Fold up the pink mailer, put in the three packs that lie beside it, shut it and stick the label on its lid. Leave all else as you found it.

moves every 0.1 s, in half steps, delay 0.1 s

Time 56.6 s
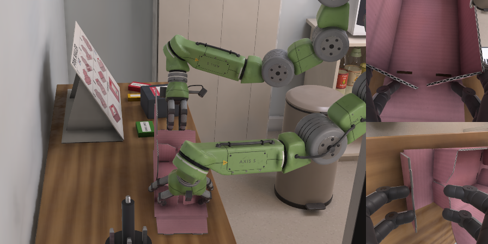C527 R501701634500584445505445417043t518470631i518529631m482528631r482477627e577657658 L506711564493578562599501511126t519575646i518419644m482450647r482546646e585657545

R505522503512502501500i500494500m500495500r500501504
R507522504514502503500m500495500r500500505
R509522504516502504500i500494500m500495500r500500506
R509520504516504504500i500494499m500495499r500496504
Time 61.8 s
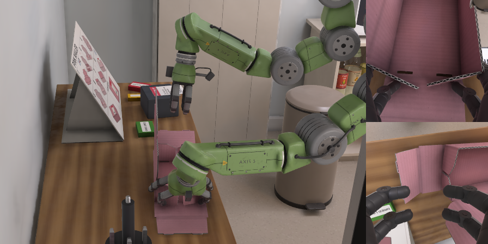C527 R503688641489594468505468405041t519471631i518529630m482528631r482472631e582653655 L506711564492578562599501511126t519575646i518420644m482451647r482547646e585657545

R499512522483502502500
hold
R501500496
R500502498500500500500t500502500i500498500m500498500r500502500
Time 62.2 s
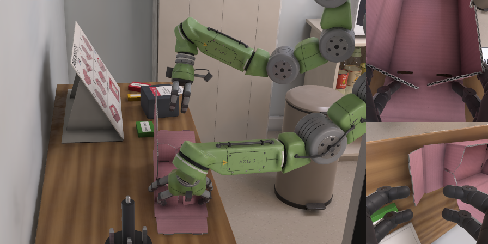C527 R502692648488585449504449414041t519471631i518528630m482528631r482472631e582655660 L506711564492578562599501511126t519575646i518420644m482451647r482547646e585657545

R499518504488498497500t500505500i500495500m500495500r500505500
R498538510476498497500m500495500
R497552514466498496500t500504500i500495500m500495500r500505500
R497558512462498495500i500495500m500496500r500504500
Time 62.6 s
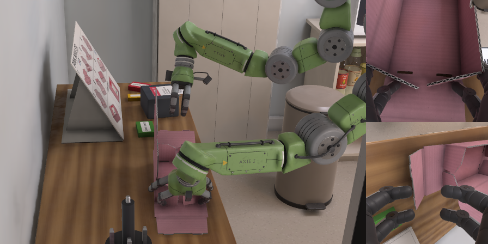C527 R502695649490581442504442418034t519475631i518525630m482525631r482475631e581656662 L506711564492578562599501511126t519575646i518420644m482451647r482547646e585657545

R499556496470498495500t500502500m500497500
R501550478484498498500t500502500i500498500
R501540467494500501500t500500499i500498499m500498499r500502499
R502534466t500503498i500494497m500493497r500507497
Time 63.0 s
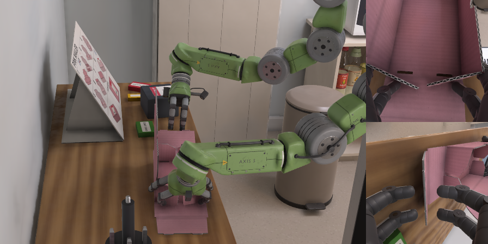C527 R502707648494567426504426433027t519478631i518520630m482521631r482479630e577658665 L506711564492578562599501511126t519575646i518420644m482451647r482547646e585657545

R503528468t499500500i500499500m500499500r500501500
R503522476t500502500i500496499m500495499r500504499
R504520482t500497503i500503502m500503502r500497502
Rt500496504m500503501
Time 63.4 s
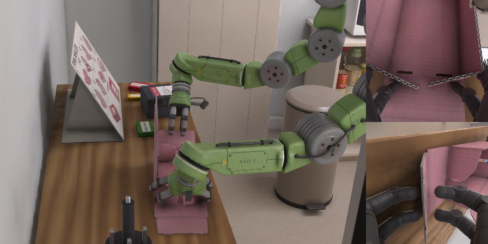C527 R502711642493567426504426433019t518483627i518518629m482518630r482482629e578660663 L506711564492578562599501511126t519575646i518420644m482450647r482547646e585657545

Rt500493505
Rt500492505
Rt500499504i500498500m500498500r500502500
Rt500504503i500495500m500495500r500505500
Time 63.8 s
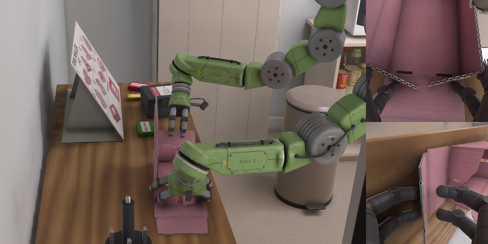C527 R501711642493568427504427432020t518484628i518520630m482520631r482481630e578660663 L506711564493578562599501511126t519575646i518420644m482450647r482547646e585657545

Rt500504502
Rt500502501i500495500m500495500r500504500
Rt500501502i500495500m500495500r500504501
Rt500495502i500495500m500495500r500504501
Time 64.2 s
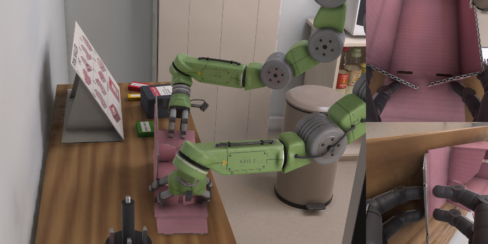C527 R502712641493567427504427432008t518491629i518515630m482515631r482487630e578661663 L506711564492578562599501511126t519575646i518420644m482450647r482547646e585657545

Ri500495500m500495500r500504501
Ri500495500m500495500r500505500
Rt500495502i500495500m500495500r500505500
Ri500495500m500495500r500505500
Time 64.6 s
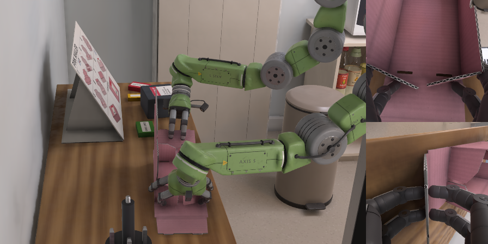C527 R502712641493567426504426433003t518491628i518509631m482509631r482491631e578661663 L506711564493578562599501511126t519575646i518420644m482450647r482547646e585657545

Rt500499502i500498499m500498499r500502499
Rt500503500i500494496m500494496r500508495
Rt500506498i500489492m500489492r500513491
Rt500506497i500487491m500487491r500515490
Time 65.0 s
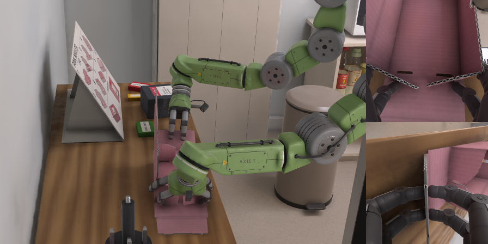C527 R502713641493567426503426433000t518492628i518507630m482507631r482493631e578661663 L506711564493578562599501511126t519575646i518420644m482451647r482547646e585657545

Rr500514491
Rr500513491
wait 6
R501490494512500501500
R502474490526500502500
R503456480540500503500
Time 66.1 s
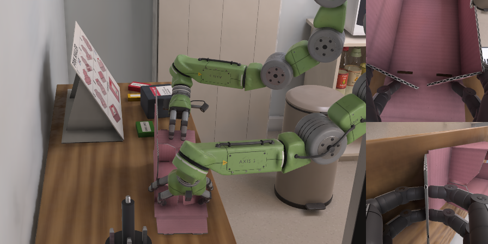C527 R502712641493569428504428430000t518493628i518507630m482507630r482493630e579661662 L506711564493578562599501510126t519575646i518420644m482451647r482547646e585657545

R503446470551500502500
R503440453563500502500
R502440439569500504500 Lm500500499r500502501
R502448429571498504500e486484445 Lt499497502r500503502e509508504
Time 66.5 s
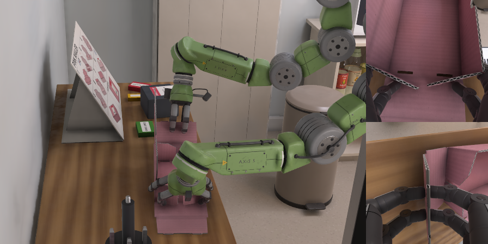C527 R502703636492591458504459409000t518492628i518507630m482507630r482492630e583658655 L506711564493578562599501510126t519576646i518420644m482451647r482547646e585657545

R502460420569500504500t500506496r500514492 Lt499494503m500500498r500502502
R502476420559500503500 Lt499491504r500501502
R502486429545500502500 Lt499491504m500501499r500500502
R502494457522500501500 Lm500502501
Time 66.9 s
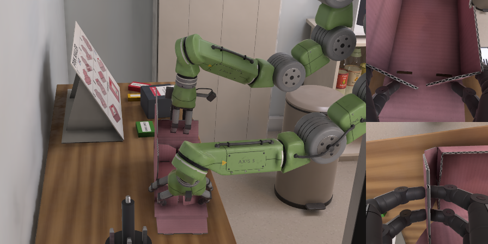C527 R503694622489599506505507400000t518492628i518507630m482507630r482492630e579654643 L506711564494578562599500510126t518574647i518420644m482450645r482546645e584656545

R501500488504500501500
R498504524484500498500
R498508555466500498500 Lt502504498m500502502r500505502
R495520573445500498500 Lt503508495r500506501
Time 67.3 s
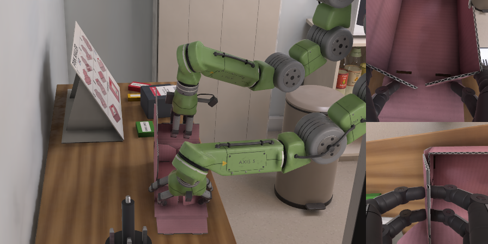C527 R503694619489599513505513401000t518492628i518507630m482507630r482492630e578653640 L507711564493578563599500510126t517573648i518419643m482450646r482546646e584656545

R496528571437498496500 Lt504512493m500504503
R498522545457500498500 Lt503511494i500509504r500506501
R498510516 Lt501505498
Lt499494504
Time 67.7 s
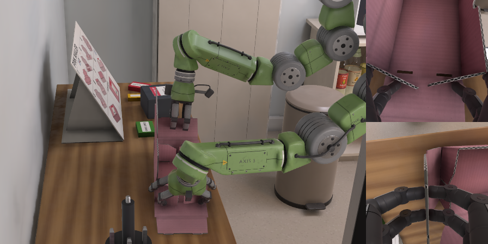C527 R503698631491597476505477403000t518492628i518507630m482507630r482492630e583657651 L506711564492578562599501511126t521585641i518421644m482452647r482547646e585656545

hold
hold
Ri500489493m500489493r500512493
Rt500503498i500495497m500495497r500506497 Lt498492503m500498499r500502501
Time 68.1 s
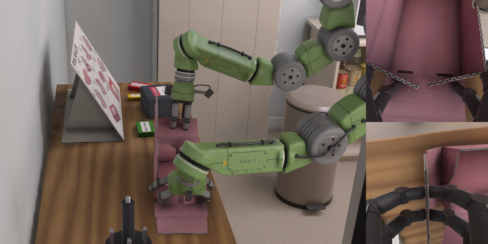C527 R503698631490597476505476403000t518492628i518507630m482507630r482493630e583657652 L506711564492578562599502511126t520581644i518421645m482452648r482548646e585657545

Rt500499500i500499500m500500501r500501500 Lt497489504m500497498r500503502
Ri500501500m500501500r500499500 Lt497487504m500495497r500502502
Rt500498500i500502500m500502500r500498500 Lt497490503m500495497r500501502
Rt500498500i500502499m500502499r500498499 Lt499495502r500500502
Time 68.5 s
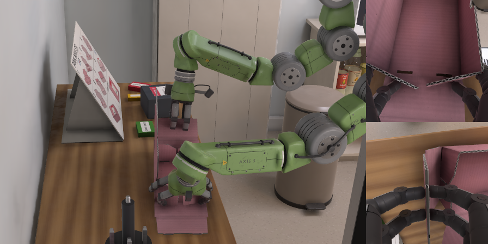C527 R503698631490597476505476403000t518491628i518508631m482508631r482492631e583657651 L506711564493578562599501511126t517573647i518420644m482451646r482547645e585656545

Rt500496500i500504499m500504499r500496499 Lt501497502m500499500
Rt500490501i500511500m500511500r500489500
Rt500485502i500516500m500515500r500485500
Rt500485502i500516501m500516501r500484501
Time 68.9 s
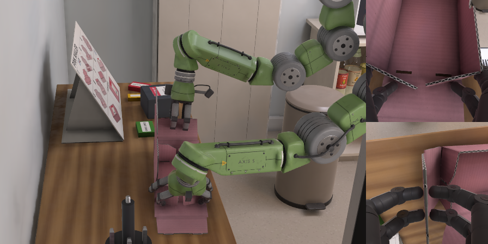C527 R502698631490597476505476403009t518487628i518512630m482512630r482487630e583657652 L507711564494578563599500510126t517573647i518420644m482447645r482546646e584656545

Rr500489500 Lt502502499m500504502r500504501
Lt503506497m500506503r500505501
R500500500i500503500r500498500 Lt504509495
R500486500t500500501 Lt503507497m500506504
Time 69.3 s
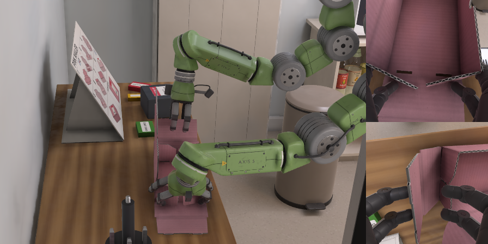C527 R502698631490597476505476403039t518472630i518527631m482527631r482472631e583657652 L506711564493578563599500511126t518576646i518420644m482448646r482547645e584656545

R500466502t500500501 Lt501501500m500506503r500502502
R500452525488500499500t500501500 Lt499493504m500507502r500500502
R499446555473500502500
R496474577465502502500t500500499
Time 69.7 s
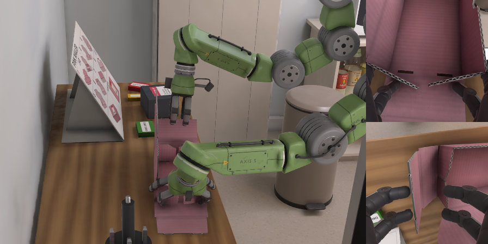C527 R502692633490596473505473404041t518472631i518528631m482528631r482472631e582654652 L506711564492578562599502511126t521581644i518421645m482450648r482548646e585657545

R496516581463502502500
R497532557473502502500
R497516522
R500504502498500500500
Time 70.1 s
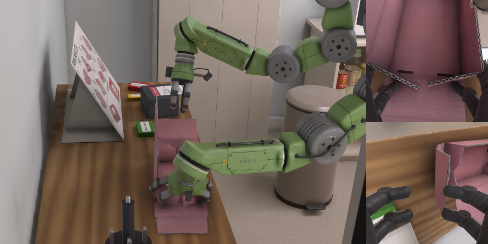C527 R502691647488586450504450413041t518472630i518529630m482528631r482472631e582654660 L506711564492578562599501511126t520577646i518421645m482450648r482548646e585657545

hold
hold
R473522502494500499500t500501500i500499500m500499500r500501500
R452548503484498496500t500502500i500498499m500497499r500503499
